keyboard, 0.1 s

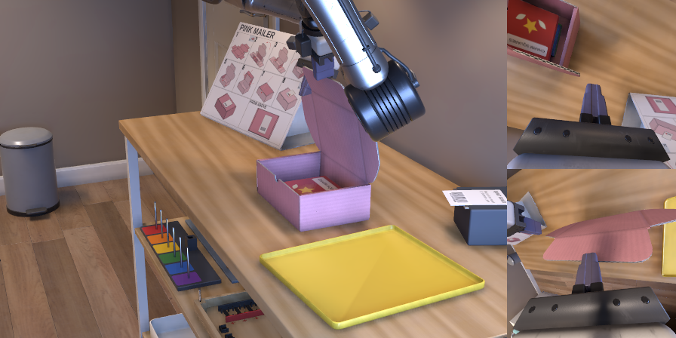R 135 349 1534, 11 92 38, 35 32 -88, 0. L 121 452 1764, -34 91 -22, -51 1 86, 0. Base. Camera 645, 0 34 94, 100 1 0

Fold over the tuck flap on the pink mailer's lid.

R> a6 f8 s2 j1
